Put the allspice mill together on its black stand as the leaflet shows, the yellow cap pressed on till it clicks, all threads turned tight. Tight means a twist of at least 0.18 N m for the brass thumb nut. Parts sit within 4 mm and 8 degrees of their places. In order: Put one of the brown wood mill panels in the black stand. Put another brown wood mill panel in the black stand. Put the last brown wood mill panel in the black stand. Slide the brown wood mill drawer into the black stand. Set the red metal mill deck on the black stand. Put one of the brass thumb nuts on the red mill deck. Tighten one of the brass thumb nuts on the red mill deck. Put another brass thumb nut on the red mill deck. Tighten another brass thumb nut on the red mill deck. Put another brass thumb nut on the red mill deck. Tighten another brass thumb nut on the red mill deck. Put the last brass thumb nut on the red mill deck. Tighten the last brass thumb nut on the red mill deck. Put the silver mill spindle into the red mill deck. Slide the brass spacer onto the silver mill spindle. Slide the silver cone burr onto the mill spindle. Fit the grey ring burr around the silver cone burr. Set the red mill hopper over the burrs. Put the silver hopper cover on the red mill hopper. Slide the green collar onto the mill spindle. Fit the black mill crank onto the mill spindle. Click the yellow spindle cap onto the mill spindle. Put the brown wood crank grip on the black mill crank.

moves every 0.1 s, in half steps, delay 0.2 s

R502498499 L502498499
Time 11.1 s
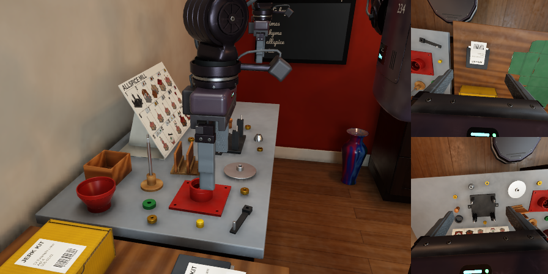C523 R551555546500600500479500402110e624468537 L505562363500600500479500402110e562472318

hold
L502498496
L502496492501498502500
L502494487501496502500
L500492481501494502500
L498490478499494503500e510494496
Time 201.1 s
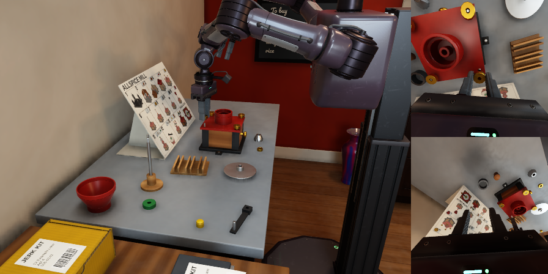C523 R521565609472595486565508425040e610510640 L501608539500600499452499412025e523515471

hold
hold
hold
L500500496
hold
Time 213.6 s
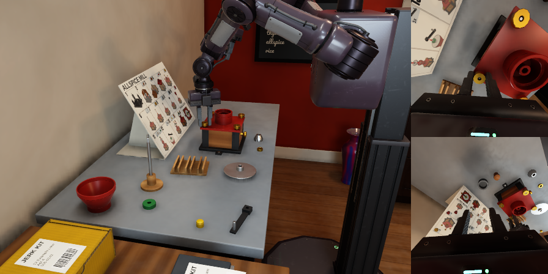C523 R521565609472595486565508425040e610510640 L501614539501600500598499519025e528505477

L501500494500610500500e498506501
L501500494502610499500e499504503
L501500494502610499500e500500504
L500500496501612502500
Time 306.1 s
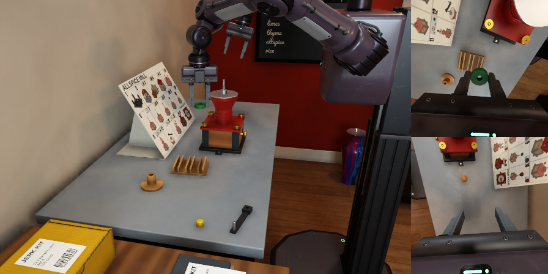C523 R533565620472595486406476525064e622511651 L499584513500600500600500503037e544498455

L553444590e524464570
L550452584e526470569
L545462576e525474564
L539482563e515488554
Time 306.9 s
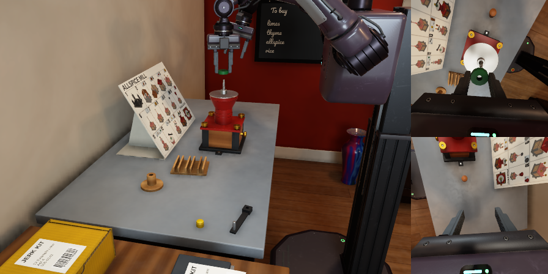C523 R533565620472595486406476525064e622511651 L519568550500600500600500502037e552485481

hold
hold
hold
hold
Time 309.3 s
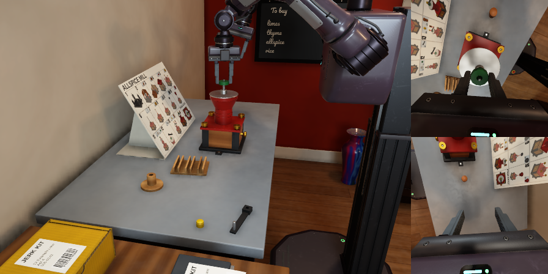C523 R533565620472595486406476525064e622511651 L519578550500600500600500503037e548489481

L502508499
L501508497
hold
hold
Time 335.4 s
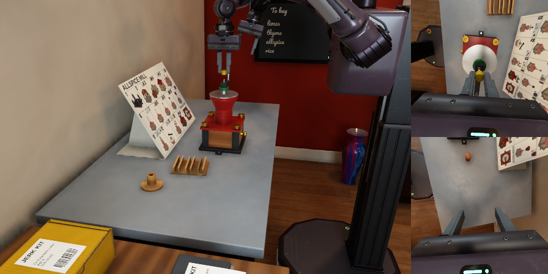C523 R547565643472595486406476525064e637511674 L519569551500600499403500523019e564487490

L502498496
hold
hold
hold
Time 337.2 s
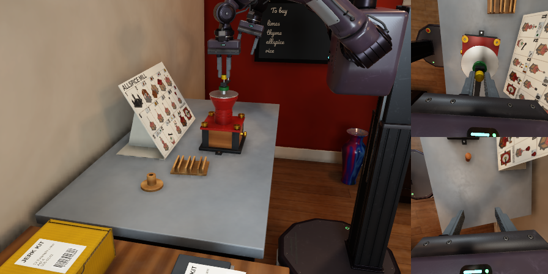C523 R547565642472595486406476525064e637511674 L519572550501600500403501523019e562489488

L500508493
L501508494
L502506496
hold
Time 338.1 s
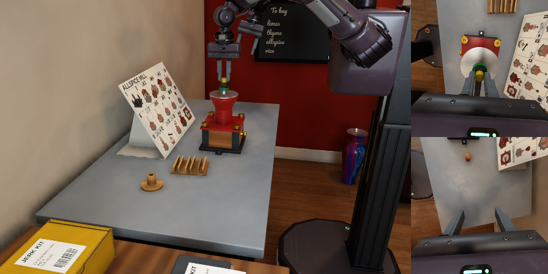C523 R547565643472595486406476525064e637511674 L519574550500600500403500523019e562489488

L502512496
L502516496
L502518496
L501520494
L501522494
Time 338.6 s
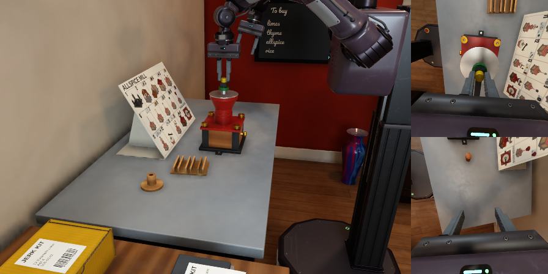C523 R548565642472595486406476525064e636511674 L519574550500600500403500523019e561490488

L501524494
L501526494
L504528495
L501500497500500500500
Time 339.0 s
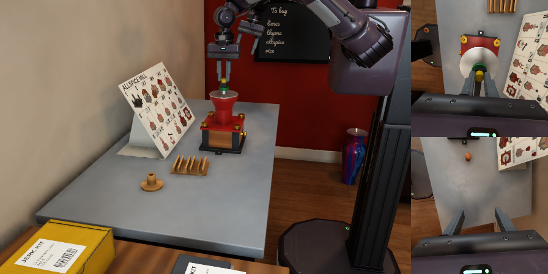C523 R548565642472595486406476525064e636511674 L519575550500600501403500523019e561490488

L500498496
R501498497
hold
hold
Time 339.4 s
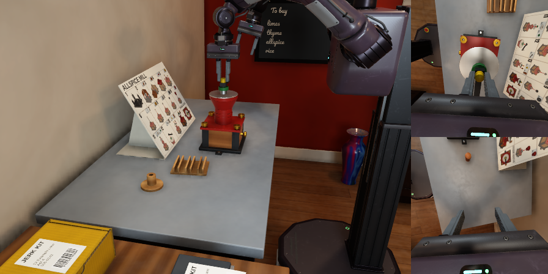C523 R547565643472595486406476525064e636511674 L519575550501600501403500523019e561490487

hold
L502498496500500500517
L502498496499500498500
hold
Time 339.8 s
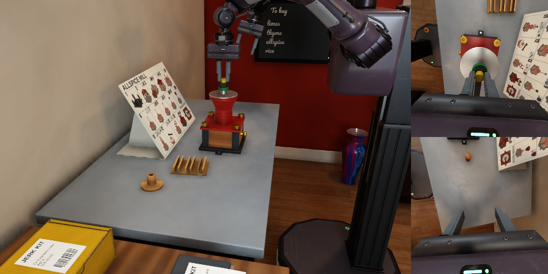C523 R547565643472595486406476525064e637511674 L519575550500600501403500523019e561490487

L505498497
hold
hold
hold
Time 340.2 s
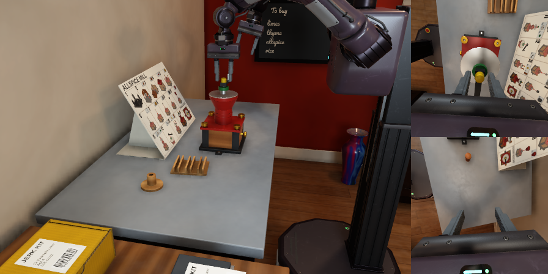C523 R547565643472595486406476525064e637511674 L519575550501600500403501523036e561490487

L501500497
hold
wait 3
L503480498500500500514
L502460499501498502500
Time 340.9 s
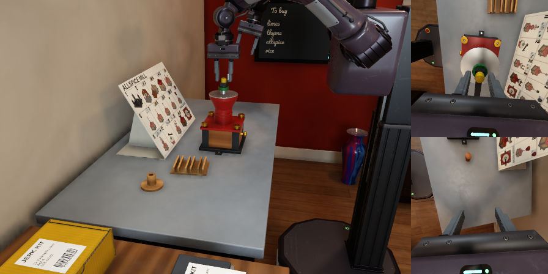C523 R547565643472595486406476525064e637511674 L519575549501600500403501523036e561490487

L504436510506488506500
L505424523511476507500e525472499
L506438543522456512500e519480486
L508464563531438516500e499506472
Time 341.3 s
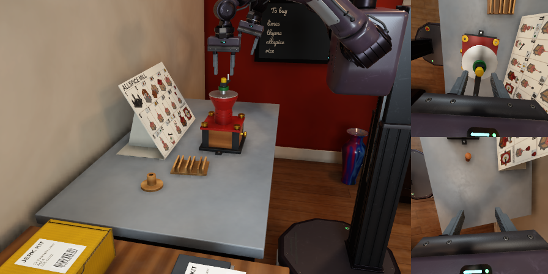C523 R547565643472595486406476525064e637511674 L519567551499600502402499519050e564487487

L511488571535430511500e482524478
L510500574534426505500
L513504574525424494500
L517506574516424483500
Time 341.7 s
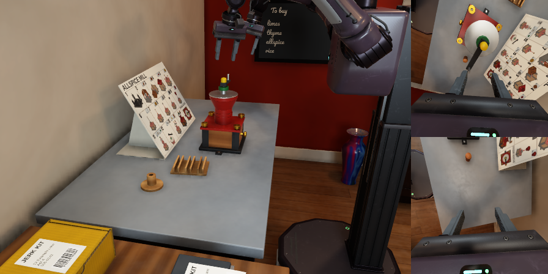C523 R548565642472595486406476525064e637511674 L521558564485597519403490476050e565487482

L520508570503424475500e489508601
L522518562490428469500e509498626
L522546550485438472500e512512626
L517572539485450479500e508528608
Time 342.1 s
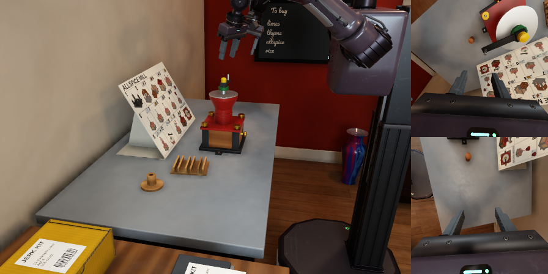C523 R547565643472595486406476525064e637511674 L524560582485597518438505422050e562490503

L511582521489466486500e498536577
L506576510493480493500
L505568504497488495500
L505566504498492497500
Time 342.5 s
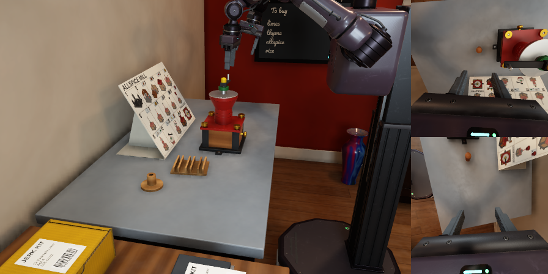C523 R547565643472595486406476526064e636511674 L527575590496600504467502406050e562496519

L504566502496494498500
L506568501497494499500
L504566502499496498500
L503566501499496498500
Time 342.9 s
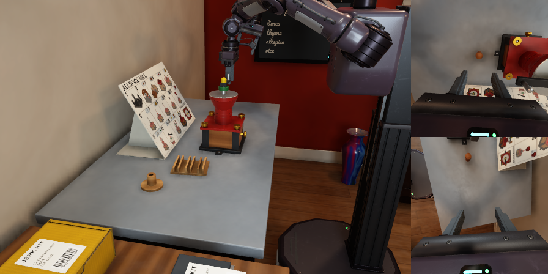C523 R547565642472595486406476525064e637511674 L528589591499600501473500404050e559503522

L502566499
L503566498500498500500e485554509
L503566498
L502562496
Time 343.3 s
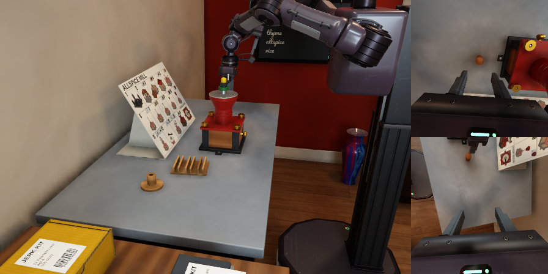C523 R547565643472595486406476525064e637511674 L528604592500600499476499403050e556512525

L501548497
L502530499e495536503
L503514498
hold
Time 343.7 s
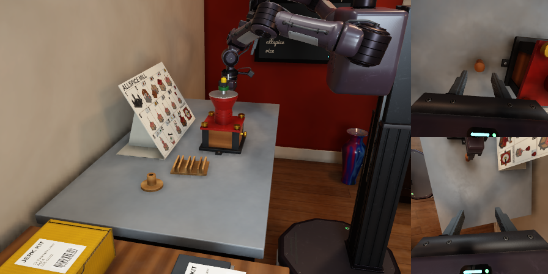C523 R547565643472595486406476525064e637511674 L528617592500600499477499403050e554522526

hold
hold
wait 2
L501516494
L503534493
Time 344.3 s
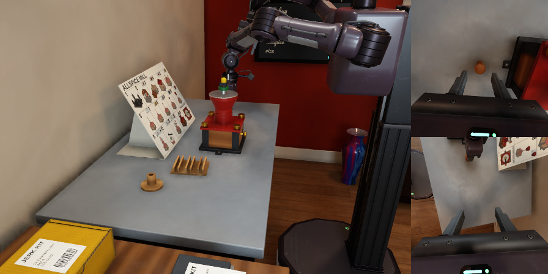C523 R547565643472595486406476525064e637511674 L528619592500600499477500403050e553525526

L504544495
L501544497503500501500e498544504
L501536497e499540503
L502526496
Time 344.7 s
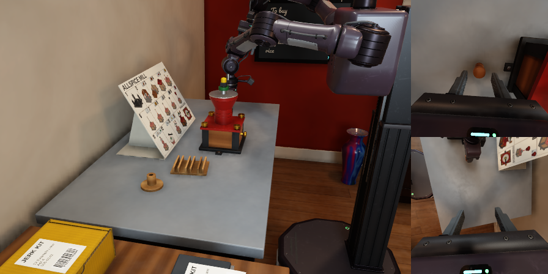C523 R547565642472595486406476525064e637511674 L528625592500600499477500403050e553528526

L503512498
hold
hold
L501498497500500500460
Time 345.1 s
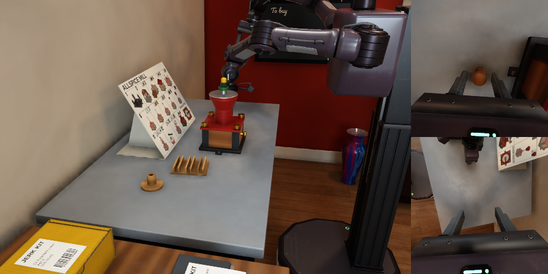C523 R547565643472595486406476525064e636511673 L528632592500600500477500403050e552534526

L501498497500500500460
L502498496500500500460
hold
L501498497500500500464
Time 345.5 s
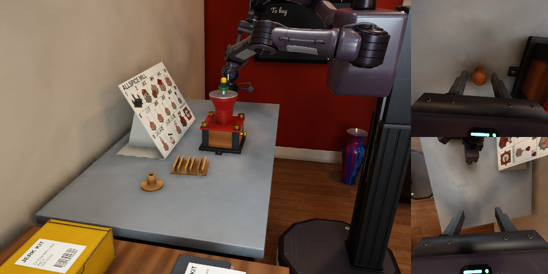C523 R547565643472595486406476525064e636511673 L528632592500600500477500403043e552534526

hold
L503498498
hold
hold
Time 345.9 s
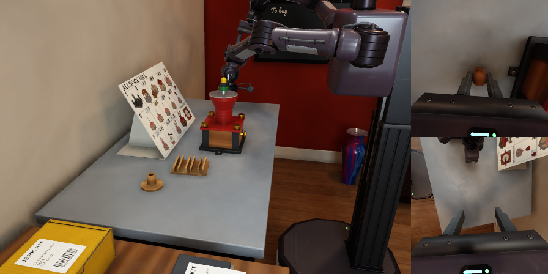C523 R547565643472595486406476525064e636511673 L528632592500600500476500403029e552534526

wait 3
L501478497
L501456497
L502430496
L504412495
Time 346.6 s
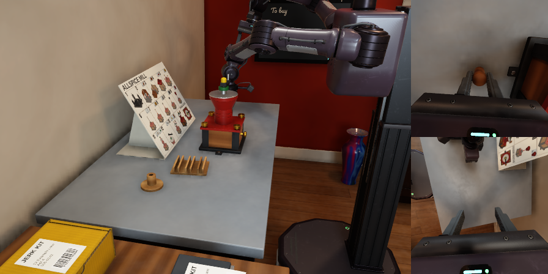C523 R547565643472595486406476525064e636511673 L528628592500600500477500403029e552531525

L502402496
L501402494e513442502
L503404493e520430502
L502402492500502500500e526426500
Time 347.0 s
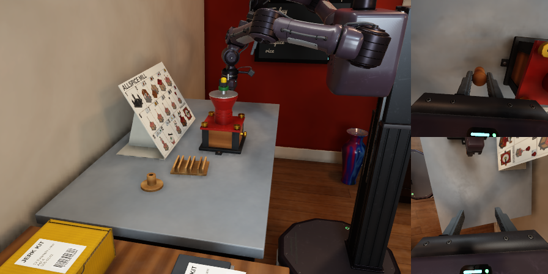C523 R547565642472595486406476525064e637511673 L528609591500600501477501403029e553520523

L500402488500504500500e529430501
L499402484500504500500e532434502
L499398479500506500500e537432496
L497394469500510500500e544428492
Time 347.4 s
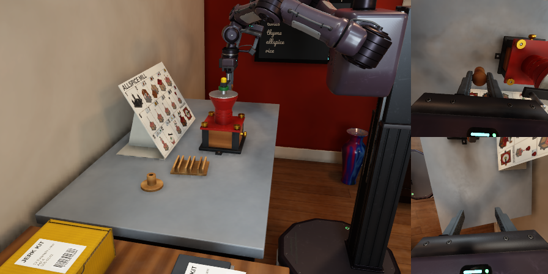C523 R547565643472595486406476525064e637511674 L528591590500600500475500403029e557507521

L495400449500518500500e539434476
L491416433500524500500e535440462
L489448429499524498500e526454458
L491480435499522498500e512474462
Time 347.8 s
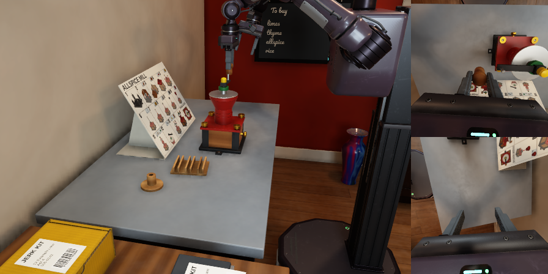C523 R547565643472595486406476525064e636511673 L526566582500600501464500407029e567488514

L495510461500514500500
L499524487
L502518499
hold
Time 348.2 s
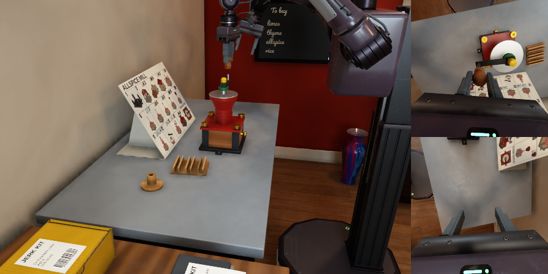C523 R547565642472595486406476525064e636511673 L524563571500600501453501412029e568485507

L503498498
hold
hold
hold
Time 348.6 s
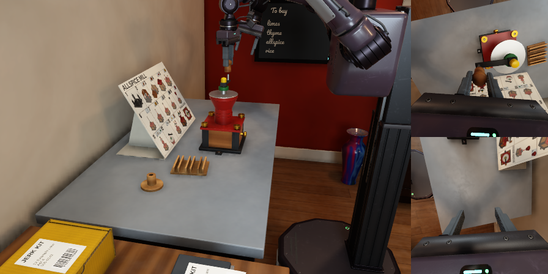C523 R547565643472595486406476525064e637511674 L524565572500600500453500412029e567486507

L502502499498500501500
L504504500496500500500
L506506501494500501500
L506508501494500501500
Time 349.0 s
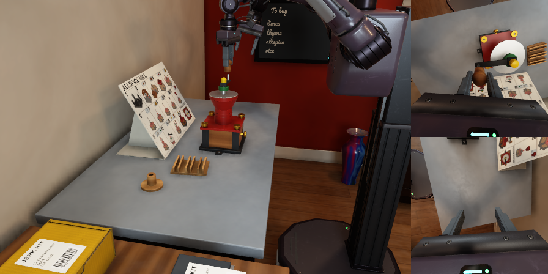C523 R547565642472595486406476525064e636511673 L524565572500600500453500412029e567486507

L504508500496500500500
L503508498
L502510496
L501512494
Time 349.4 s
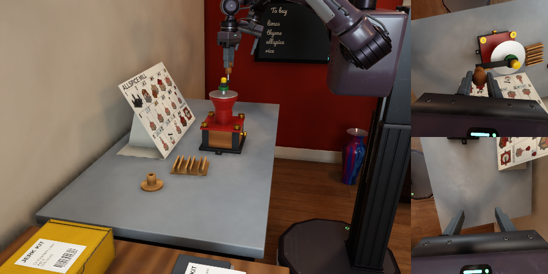C523 R547565643472595486406476525064e637511674 L525567572499600495453496412029e568486511

L502510496
L501510497
L501510497
L502510496
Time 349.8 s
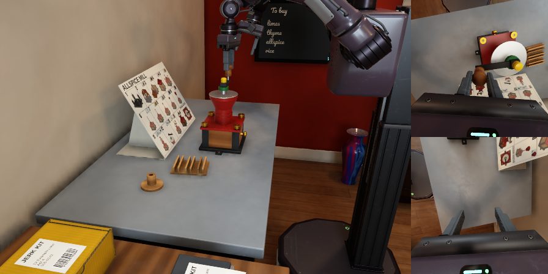C523 R547565642472595486406476525064e636511673 L525570572499600495453496412029e567487510

L502510496
L502508496
L502506496
hold
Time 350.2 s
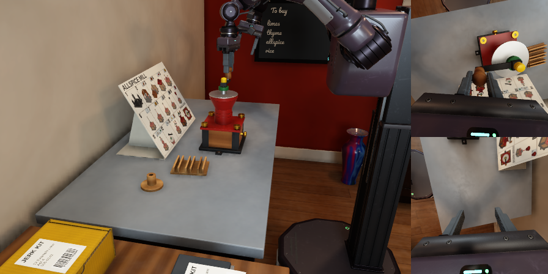C523 R547565643472595486406476525064e637511674 L525572572499600495453496412029e565488510

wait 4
L503498498
hold
hold
L502498496
hold
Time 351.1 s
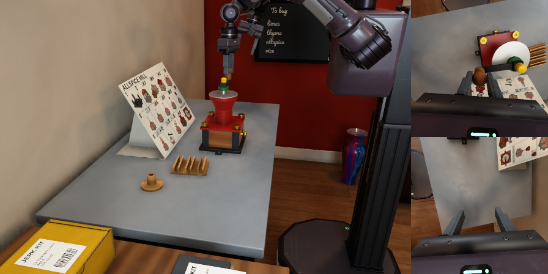C523 R547565643472595486406476525064e637511674 L525573572499600495453496412029e565489510

L502498496500500500517
hold
hold
hold
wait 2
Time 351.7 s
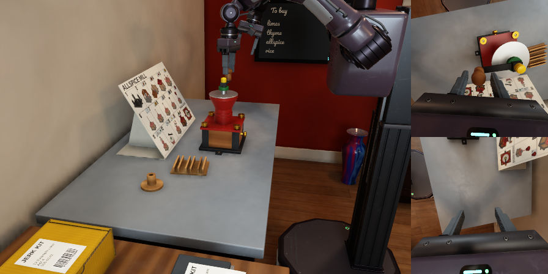C523 R547565643472595486406476525064e636511673 L525573572499600495453496412046e565489510

L503480498
L502456496
L500430493501500502500e532472511
L498418482502500503500e537466503
L488436451508500505500e517472452
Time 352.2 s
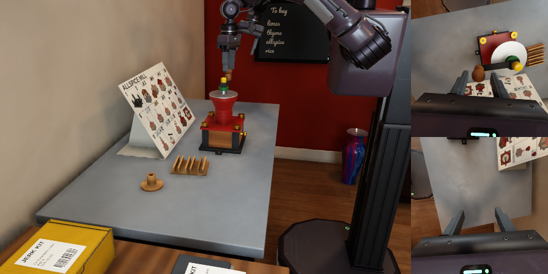C523 R547565643472595486406476525064e636511673 L525568572499600495453496412046e567487510

L479468417514500508500e496484399
L472492393516500511500e494498368
L470504382518500515500e500510359
L471510384518500515500e508522361
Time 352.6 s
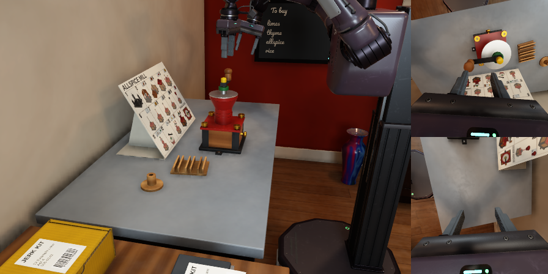C523 R548565643472595486406476526064e636511673 L522555563495600501453499412046e571480498

L473510387520500513500e509544365
L471512389517500513500e515558371
L469514385517500513500e521570379
L471514384518500515500e528578386
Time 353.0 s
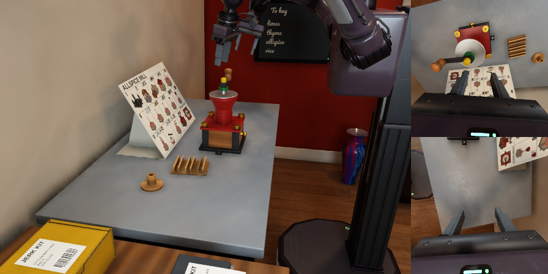C523 R547565642472595486406476525064e637511674 L515558534484597517452508412046e574489459

L471514384518500515500e537582397
L471514384517500513500e540590412
L471514389517500513500e541586430
L474512401516500511500e540574447
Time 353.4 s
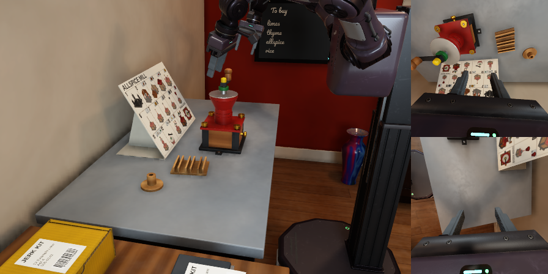C523 R547565642472595486406476525064e637511674 L508560512475592529451514414046e580502440

L479508417514500510500e532566461
L487506440510500508500
L491504463505500504500
L498500485
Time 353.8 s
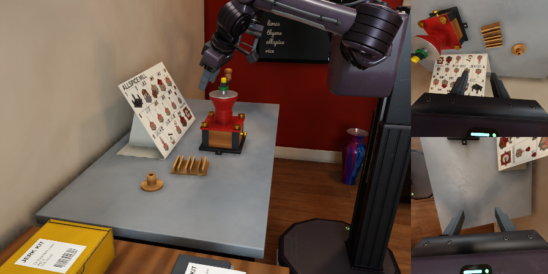C523 R547565642472595486406476525064e637511674 L502563490467585541449520416046e589520427

L501498497
hold
hold
hold
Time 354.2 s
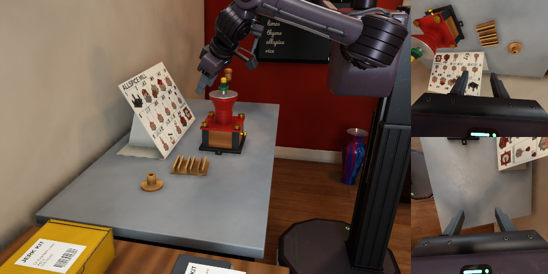C523 R547565642472595487406476525064e636511674 L501564485466584542449521417046e591523426

hold
L504498502
hold
hold
hold
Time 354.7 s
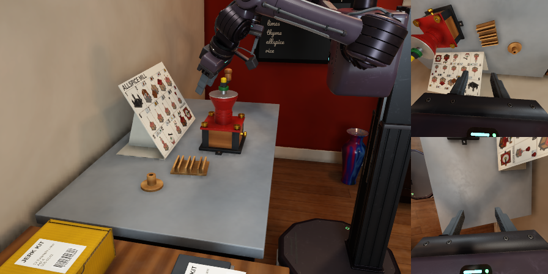C523 R547565642472595487406476525064e636511674 L501564486466584542449521417046e591523426

L503498501
hold
hold
hold
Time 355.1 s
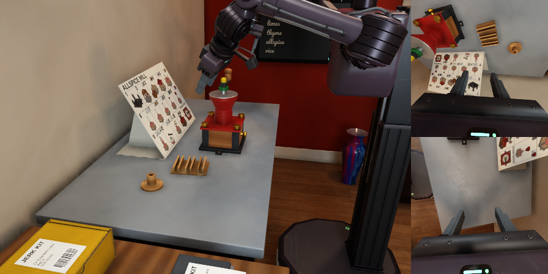C523 R547565642472595487406476525064e636511674 L501564486466584542449521417046e591523426

hold
hold
hold
hold
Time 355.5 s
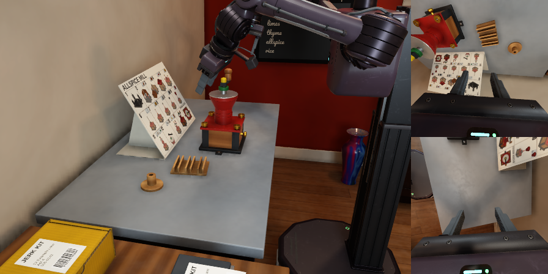C523 R547565642472595487406476525064e636511674 L501564486466584542449521417046e591523426

done
